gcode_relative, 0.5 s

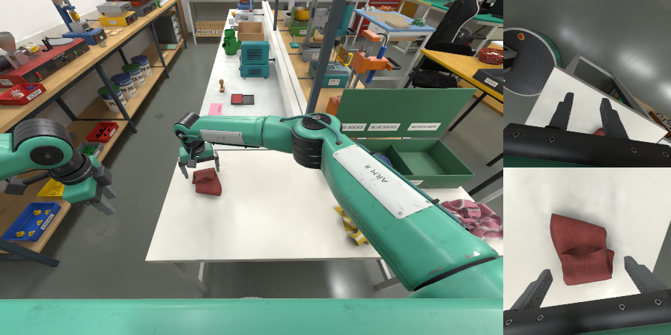R 609 191 70, 0 1 -100, -29 96 1, 108. L 397 374 196, 1 0 -100, 93 38 1, 40. Base. Head 0 49. Camera 133 3 638, 66 0 -75, 0 -100 0

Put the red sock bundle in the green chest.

T1 G91 G1 X-0.4 Y0.0 Z-15.7
